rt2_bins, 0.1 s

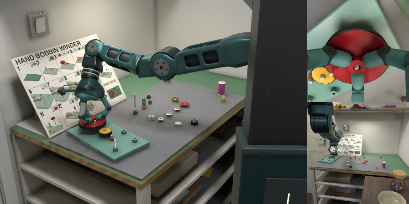R 249 560 58, 1 0 -100, 95 -30 1, 19, tips 0 -19 135, 14 8 135, -16 9 136. Base. Camera -954 266 664, 91 6 -40, 6 -100 -2

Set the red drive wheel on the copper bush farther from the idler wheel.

0 128 128 125 128 128 128 248 128 128 128 128 128 128 128 128 128 128 128 128
